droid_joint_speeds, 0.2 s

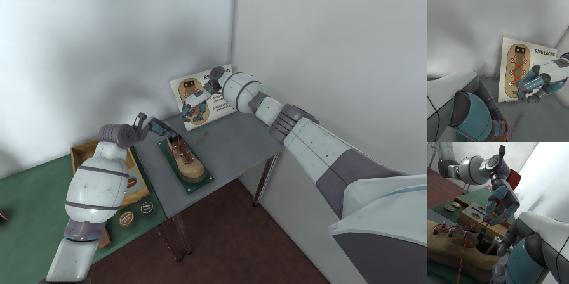R joints 72 29 -51 46 112 -88 -89, 802 -203 980, -5 32 -95, -11 94 32, 5, tips 24 40 133, 27 77 135, 9 54 93. L joints 40 13 -29 97 39 -63 52, 736 -91 1000, -5 -75 -66, -100 0 8, 0, tips 21 -49 153, 25 -68 155, 9 -56 78. Torso joints 554. Base. Head -23 45. Camera 123 -32 1536, 64 -28 -71, -40 -92 0

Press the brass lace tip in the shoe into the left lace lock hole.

[0.00, 0.00, 0.00, 0.01, 0.00, 0.00, 0.00, 0.96, 0.000, 0.000, 0.000, 0.000, 0.000, 0.000, 0.000, 0.000, 0.000, 0.03, -0.01, -0.03, -0.03, -0.03, -0.08, 0.03, 1.00, 0.000, 0.000, 0.000, 0.000, 0.000, 0.000, 0.000, 0.000, 0.000, 0.000, 0.000, 0.000, 0.00, 0.00, 0.00]
